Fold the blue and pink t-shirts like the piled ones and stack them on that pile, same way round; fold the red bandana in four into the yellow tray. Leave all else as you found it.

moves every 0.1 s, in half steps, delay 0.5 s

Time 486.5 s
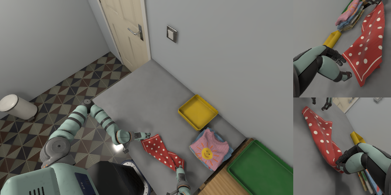C561 R514731255501599514509486599000t511537603i518543604m504544604e499696154 L467731304518598505405519474028t513481604i518440606m504440605e381683346

L540494510497490511500t500499500i500501500m500501500
L533494509498490508500t500496499
L526496506498492508500t500499500
L517500502497494506500t500497500
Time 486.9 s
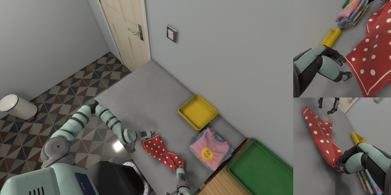C561 R514731255501599514509486599000t511537603i518543604m504544604e499696154 L476730306510599503406511467028t513481604i518441605m504440605e393682344

L510506501497496504500t501494499i500503500m500502500
L505514502t500501500i500500501m500500501
L504522503501498502500m500499500
L503528501m500499500
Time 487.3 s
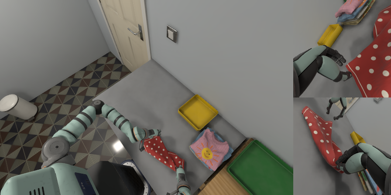C561 R514731255501599514509486599000t511537603i518543604m504544604e499696154 L483729307503600501408503461027t513480604i518441605m504441605e400680342

L502528499498500501500
L500526500498500501500
L498522501e504506495
L497512499
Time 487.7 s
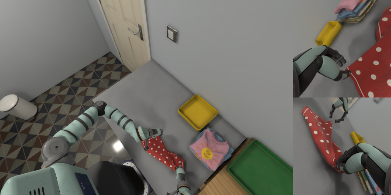C561 R514731255501599514509486599000t511537603i518543604m504544604e499696154 L487732308499600500409499458023t513477604i518442605m504442605e404682340

hold
hold
hold
Lt500499500i500502499m500502500
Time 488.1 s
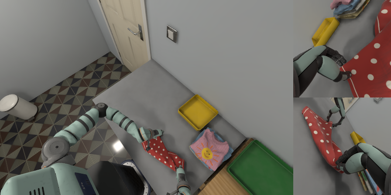C561 R514731255501599514509486599000t511537603i518543604m504544604e499696154 L488738308498600499410497458026t513480604i518441606m504441605e404684338

L496496500t500496500i500505499m500501500
Lt500498500i500503500m500502500
L495498498501498497500t501495499i500504499m500502499
Lt501485496i499510497m500506498
L495498498t503476491i499516494m500509497
L495496498t502477491i499514495
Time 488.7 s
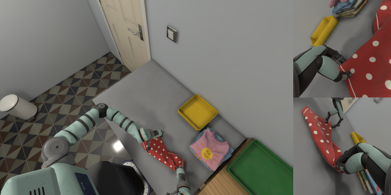C561 R514731255501599514509486599000t511537603i518543604m504544604e499696154 L487740308498600499410498457026t513480604i518442606m504441605e404684338

L495496498i500510496m500507498
L496496497502500499500t502484493i500511496
L496498497i500512495m500505499
L495498498t502483492i499513495
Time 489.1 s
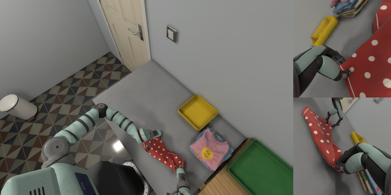C561 R514731255501599514509486599000t511537603i518543604m504544604e499696154 L487740308499600500410499457015t513473603i518448604m504445604e404685338

L495496498501500497500i499514495m500505499
L495496498t502482491i499515494m500505498
Lt502481491i499515494m500506498
L495498498i498515493
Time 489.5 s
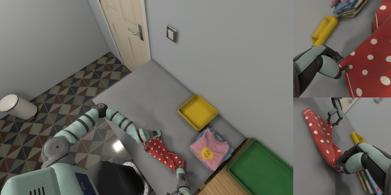C561 R514731255501599514509486599000t511537603i518543604m504544604e499696154 L486740307499600500410499457000t514465601i518452603m504452603e403685338

Lt502480490i499516493
Lm501505498
hold
Lt504479490
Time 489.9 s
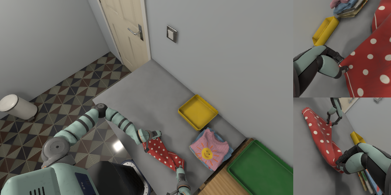C561 R514731255501599514509486599000t511537603i518543604m504544604e499696154 L486740307500600500410500457000t514465602i518453604m503453603e402685339

Lm500505498
R497496499500502500500 L497494499
R497486502500504500500 L497486499501502497500i503517493m500506498
R493476504499506498500 L497478502
R490470508497508499500 L495474503t504478489m501506497
R489468509498510501500 L497470502i503518492m501506497
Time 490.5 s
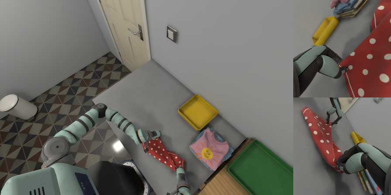C561 R514731255501599514509486599000t511537603i518543604m504544604e499696154 L485740307500600500410500457000t513465602i514453604m504455603e402685339

R490468510498512501500 L497468504500502500500
R490466510497512499500e506500519 L496466505
R490464510497512499500 L494464506502502499500
R488464511498512501500 L495462507501502497500
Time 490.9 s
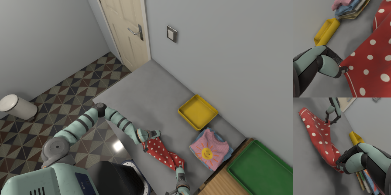C561 R514728256502599513513486598000t512537603i518543604m504544604e500695154 L485737307501600501410502457000t512465603i514453605m503455604e402685339

R487466514498514501500 L496462509
R486466517498516501500 L496462509500502500500m500506497
R487466518500516500500 L494462510502502499500
R486464519500516500500 L495460512501504497500
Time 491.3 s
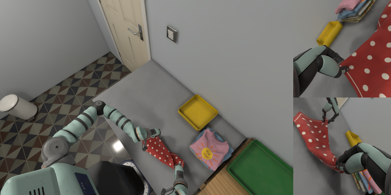C561 R512721258503599511522488597000t512537603i518543605m504544604e502695158 L485730308502600501409502458000t514465603i516453605m504455604e401681341

R485462522498516501500 L494460515499506498500
R486462524498518501500 L495458519500508500500t502477489
R486464524498518501500 L497456524500510500500
R485466527500518500500 L499456528500510500500
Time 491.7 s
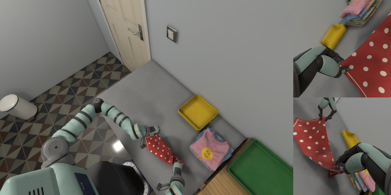C561 R509713262503599510534489594000t512537603i518543605m504544604e505693165 L484721311503600502408503460000t514465603i516453605m504455604e400675344

R486468528500518500500 L500458532502510499500
R487468530498518501500 L501458534501510497500i500519491
R487470530497520499500 L502460536499508498500t502477488m500507497
R486476528497520499500 L503462539500508500500
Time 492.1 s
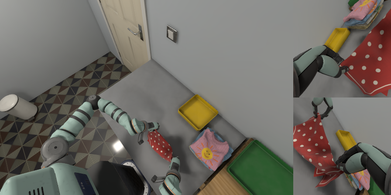C561 R507707266504600509544491589000t512537603i518543605m504544604e508691172 L483714314504600501407504464000t514465603i516453605m504455604e398671346

R486480528500520500500 L504466541500510500500
R488482527501518502500 L506470540502510499500
R488486527500518500500 L507474537502510499500t502476488
R488488527500518500500 L508478535499510498500
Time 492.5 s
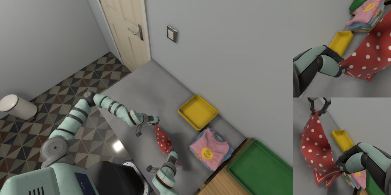C561 R505700273504600507556492582000t512537603i518543605m504544604e511687183 L484705321505600501404505472000t514465603i517453605m504455604e394665349

R489488526500518500500 L509482536499512498500
R489490526500518500500 L510486535502514499500i498519491
R489490526500518500500i498484492 L512488534502514499500
R490490524501518502500 L514488533500512500500
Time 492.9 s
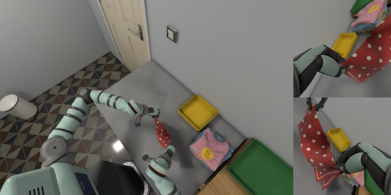C561 R502697279505600506568493573000t512537603i518543605m504544604e512684195 L486699331505600501402505479000t515465603i518454605m503456604e391661351

R490492524501516502500m500492497 L514490533500512500500
R490492524500514500500 L515490531500512500500
R492492523500514500500 L515490531502512499500
R493492520500514500500 L515492531502512499500
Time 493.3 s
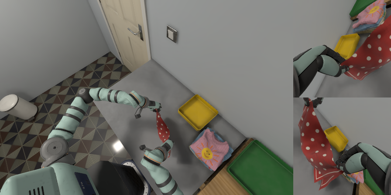C561 R500695287505600504579493561000t512537603i518543605m504544604e510679208 L489696340506600501401506490000t515465603i518453605m503456604e390659351

R493494520500514500500 L516494528500510500500
R494496517500512500500i499483491e486496528 L515494526500508500500
R493494516500512500500e487498526 L514494524502508499500
R494494515500510500500e489494525 L513494523502508499500
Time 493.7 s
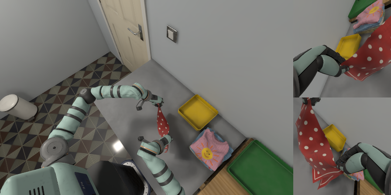C561 R498694292505600503584494553000t511537603i517543605m502543604e509677214 L492694347505600500400505498000t515465603i519453605m503456604e393659350

R494494515500510500500e493486520 L512494521500508500500
R495496512500508500500e494482515 L511496517500506500500
R496496505502504499500e498490508 L507496508502504499500
hold
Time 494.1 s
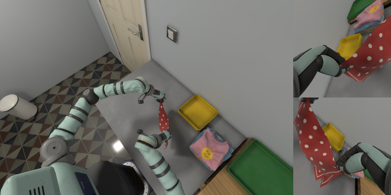C561 R497694297505600502590494543000t511537603i517543605m502543604e506674222 L496694354505600500400505506000t515465603i519453605m503456604e398660349

hold
hold
hold
hold
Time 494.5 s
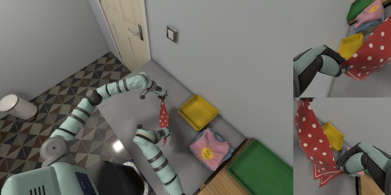C561 R497693300505600502592494538000t511537603i517543605m502543604e505671225 L498693358505600499401506511000t515465603i519453605m503456604e402660347

R500496496
L499496494
hold
hold
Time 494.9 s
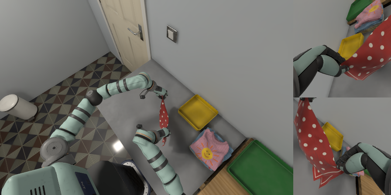C561 R496693300505600502592494538000t511537603i517543605m502543604e505671225 L498693358506600500401506511000t515465603i519453605m503456604e402660347

hold
L499496498
hold
R500498496
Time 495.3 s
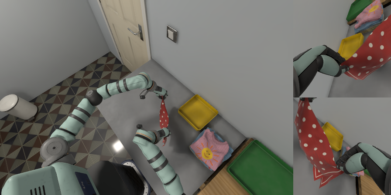C561 R497693300505600502592494538000t511537603i517543605m502543604e505671225 L498693358506600500401506511000t515465603i519453605m503456604e402660347

R500508496 L500506496
R503520496 L503520496
R503526496 L503526496
R501526497 L503526496
R495524496 L496526497
R489522497500498500500 L489522497
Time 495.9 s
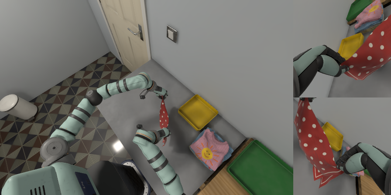C561 R497694300505600502592494538000t511537603i517543605m502543604e505671225 L498693358506600500401506511000t515465603i519453605m503456604e402661347

R477518496 L476518497
R467516498500498500500 L464516497
R460516497500496500500 L458516498e465504510
R458516498500496500500 L458516498
